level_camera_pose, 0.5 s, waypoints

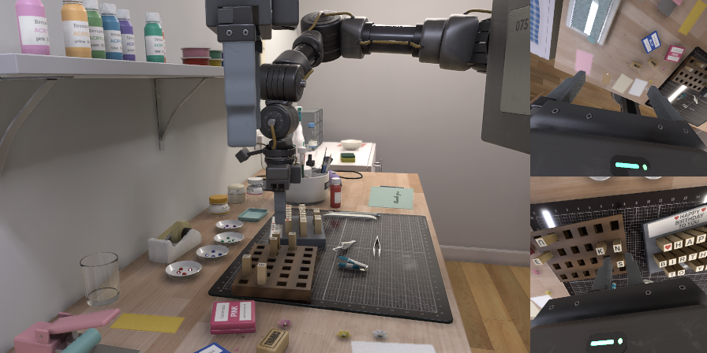R 27 291 910, 0 100 0, 12 0 99, 24. L -17 35 377, 0 100 0, 2 0 100, 110. Base. Camera 1106, 0 22 98, 100 2 0
R507573477500600500512500599024 L496509344500600500502500600110 B500500500

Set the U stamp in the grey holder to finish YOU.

R493573453500600499420501561024
